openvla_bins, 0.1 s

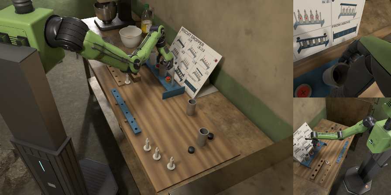R 102 -204 1457, -24 57 79, 81 57 -16, 55, tips 15 12 124, 24 82 125, 6 81 125, -10 41 63. Base. Camera 969, 0 -75 -66

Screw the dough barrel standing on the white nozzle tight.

128 128 128 119 98 98 146 128 128 128 128 128 128 128 128 128 128 128 128 128 128 128
